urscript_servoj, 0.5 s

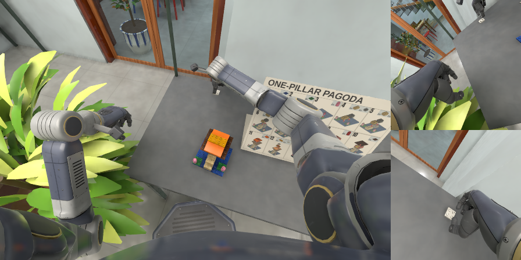R joints 18 62 -75 50 26 -65 66, 683 -182 38, -1 0 -100, 90 -44 -1, 12, tips 17 28 106, 18 66 107, 6 44 74, -10 41 66, -22 39 60. L joints 57 19 -52 123 28 -96 -9, 423 201 143, 1 -1 -100, -94 34 -2, 23, tips 15 -20 125, 15 -73 125, 6 -43 74, -10 -40 66, -22 -39 59. Torso joints 537. Base. Camera 101 -8 643, 51 -6 -86, -12 -99 0
servoj([0.3187, 1.0867, -1.3084, 0.8774, 0.4527, -1.1322, 1.1480]) # right
rq_move(223) # right
set_thumb([0.017, 0.028, 0.106]) # right
set_index([0.018, 0.066, 0.107]) # right
set_middle([0.006, 0.044, 0.074]) # right
set_ring([-0.010, 0.041, 0.066]) # right
set_little([-0.022, 0.039, 0.060]) # right
servoj([0.9969, 0.3245, -0.9070, 2.1531, 0.4886, -1.6725, -0.1593]) # left
rq_move(194) # left
set_thumb([0.015, -0.020, 0.125]) # left
set_index([0.015, -0.073, 0.125]) # left
set_middle([0.006, -0.043, 0.074]) # left
set_ring([-0.010, -0.040, 0.066]) # left
set_little([-0.022, -0.039, 0.059]) # left
set_torso([0.537])
set_base([0.000, 0.000, 0.0000])

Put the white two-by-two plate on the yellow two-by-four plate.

servoj([0.3035, 1.0923, -1.2977, 0.8307, 0.4464, -1.1183, 1.1617]) # right
rq_move(222) # right
set_index([0.018, 0.065, 0.107]) # right
set_middle([0.007, 0.044, 0.074]) # right
set_ring([-0.010, 0.040, 0.065]) # right
set_little([-0.021, 0.039, 0.060]) # right
set_thumb([0.015, -0.021, 0.125]) # left
set_little([-0.021, -0.039, 0.059]) # left
set_base([0.000, 0.000, -0.0001])
